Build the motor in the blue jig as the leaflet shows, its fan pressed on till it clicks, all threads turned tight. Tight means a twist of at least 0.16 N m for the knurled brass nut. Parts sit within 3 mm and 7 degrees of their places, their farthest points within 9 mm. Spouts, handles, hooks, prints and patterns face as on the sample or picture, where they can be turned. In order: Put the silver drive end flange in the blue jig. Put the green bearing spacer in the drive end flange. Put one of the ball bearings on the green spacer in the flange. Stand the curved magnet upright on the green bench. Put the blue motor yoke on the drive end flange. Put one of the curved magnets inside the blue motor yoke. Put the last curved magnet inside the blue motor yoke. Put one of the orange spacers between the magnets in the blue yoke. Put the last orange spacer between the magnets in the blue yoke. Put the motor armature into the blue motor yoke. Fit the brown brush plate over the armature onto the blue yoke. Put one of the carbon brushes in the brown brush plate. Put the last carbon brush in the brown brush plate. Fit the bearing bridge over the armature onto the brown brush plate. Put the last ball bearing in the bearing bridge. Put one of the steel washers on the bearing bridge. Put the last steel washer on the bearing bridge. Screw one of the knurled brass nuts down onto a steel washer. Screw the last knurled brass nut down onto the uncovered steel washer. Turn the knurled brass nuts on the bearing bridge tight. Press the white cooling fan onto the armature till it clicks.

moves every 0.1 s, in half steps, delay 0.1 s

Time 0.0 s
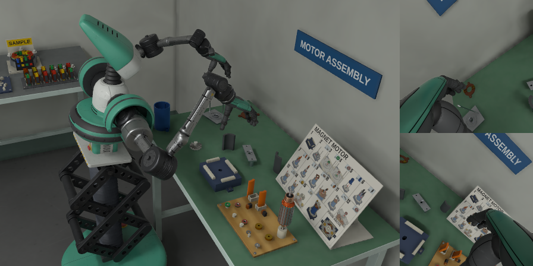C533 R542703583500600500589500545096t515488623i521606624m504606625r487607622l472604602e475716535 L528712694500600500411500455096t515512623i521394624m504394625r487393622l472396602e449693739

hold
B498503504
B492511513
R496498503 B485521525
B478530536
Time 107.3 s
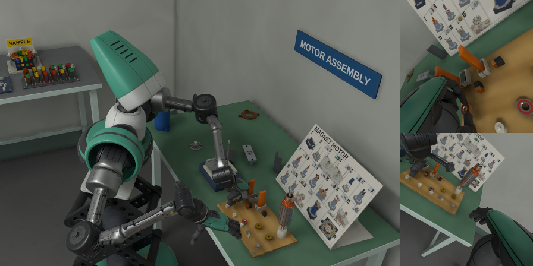C533 R521749484500600500594500535096t516477618i521616618m504617619r488617616l472613596e427742472 L546784567490599510424499435009t518470606i518438608m507456567r490458559l478459554e514714625

L422474548500520500500i500505498m500500499e513470569
L407486555500520500500t500497499m500500498r500499499l500500499e508458562
L403490558502520500500t500496498i501506497m500500497r500499498l500500498e500444551
L406494563502522502500t500495497m500499498r500499498l500499498e497452549
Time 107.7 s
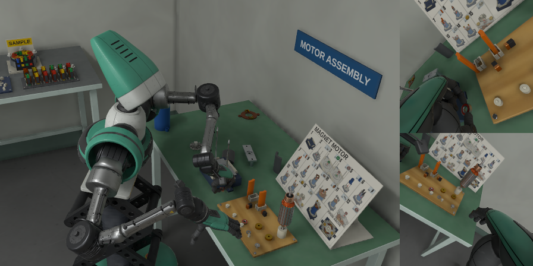C533 R521749484500600500594500535096t516477618i521616618m504617619r488617616l472613596e427742472 L530778577493599510415499447009t518470607i518438608m507456566r490458559l478459553e517708638

L416492569502524502500i501507497m500499498r500499498e497464558
L445492584502526502500e493464577
L482488595502530502500e485458601
L524488593500528502500r500500499
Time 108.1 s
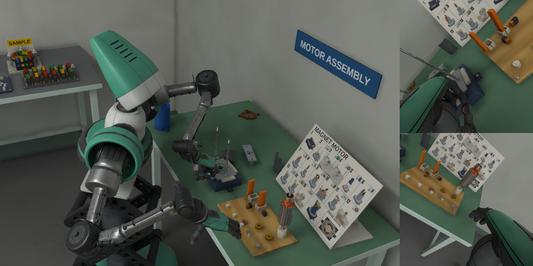C533 R521749484500600500594500535096t516477618i521616618m504617619r488617616l472613596e426742472 L516776593495599512407500464009t518470607i518438608m507455563r490457557l478458551e516699652

L559490582500524502500
L575488569502520502500
L568494558502516500500
L544506536
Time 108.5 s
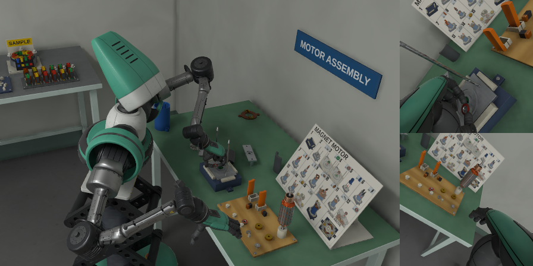C533 R521749484500600500594500535096t516477618i521616618m504617619r488617616l472613596e427743472 L528774610496599513402499481009t518470607i518438608m507455563r490457556l478458551e510695676

L519518515500504500500
L505514503
hold
hold
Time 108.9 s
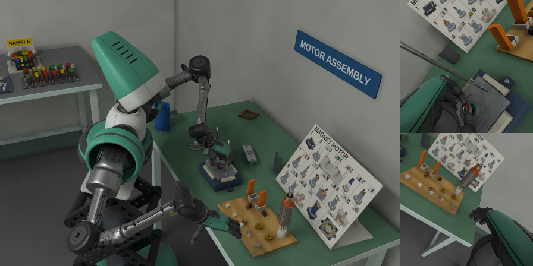C533 R521749484500600500594500535096t516477618i521616618m504617619r488617616l472613596e427743472 L532777613497599513401499484009t518470607i518438608m507455563r490457556l478458551e508696682

hold
L500504498
L499510496
L500512498
L500508500
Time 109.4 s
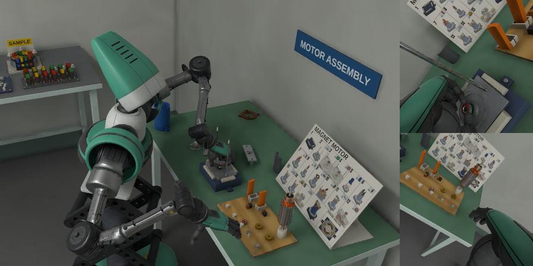C533 R521749484500600500594500535096t516477618i521616618m504617619r488617616l472613596e427743472 L532778613497599513401499484009t518470607i518438608m507455563r490457556l478458551e508697682

L500504500
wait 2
Lt500496498i501506498
Lt500499499i500502499
Lt500501500i500499500
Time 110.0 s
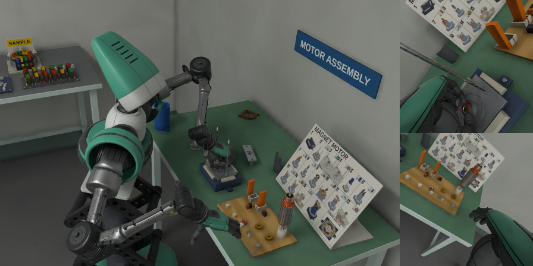C533 R521749484500600500594500535096t516477618i521616618m504617619r488617616l472613596e427743472 L532779613497599513401499484009t518470607i518438608m507455563r490457556l478458551e508697681

Lt500502500
Lt500503500i500498500
hold
Lt500501500i500498500
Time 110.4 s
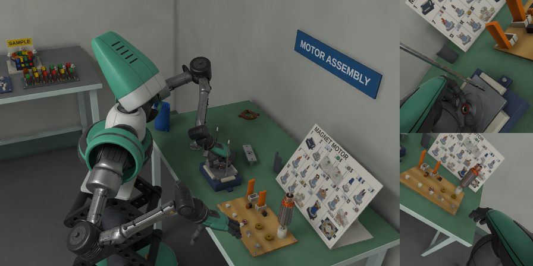C533 R521749484500600500594500535096t516477618i521616618m504617619r488617616l472613596e427743472 L532779612497599513401499484012t518473607i518436608m507455563r490457556l478458551e508697681

Lt500499500
Lt500499500i499498501
hold
hold
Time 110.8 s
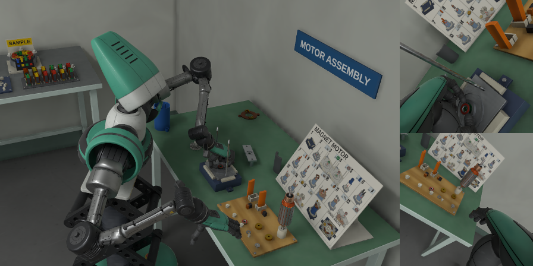C533 R521749484500600500594500535096t516477618i521616618m504617619r488617616l472613596e427743472 L532779612497599513401499484012t518472607i518435607m507455563r490457556l478458551e509697681

R500490500 L500488500
R500480500 L502476500
R500466500 L518462500498504500500m500501503r500501502l500501502
R498458500 L538452499496508499500m500500506r500503504l500501503
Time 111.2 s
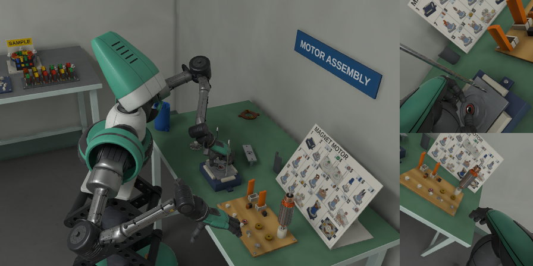C533 R521746484500600500594500535096t516477618i521616618m504617619r488617616l472613596e427742471 L533775612497599513401499484013t518472607i517434608m507455563r490457556l478458551e508696682

R498462500 L563442498494512499500m500500506r500502506l501502505
R500474500 L581436496490516500500m500500506r500501503l500500503e478482525
R502486500 L587434495490518500500i500500499m500501505r500500502l500500502
L587434495489518498500r500500502l500500502
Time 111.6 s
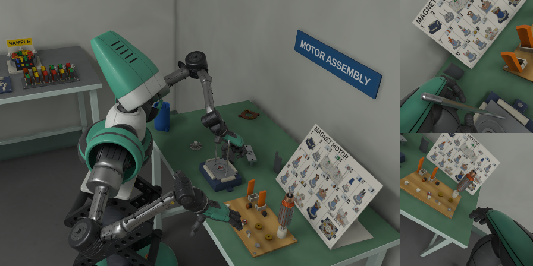C533 R521739484501600500594500535096t516477618i521616618m504617619r488617616l472613596e429738470 L547763611498600508400498494013t518472607i517434608m507456571r490460562l478460556e504693687

L581442496489518498500m500500502
L573446496489516498500r500500502
L553462498494510499500r500500502l501500501
L532476498496506499500r500500502
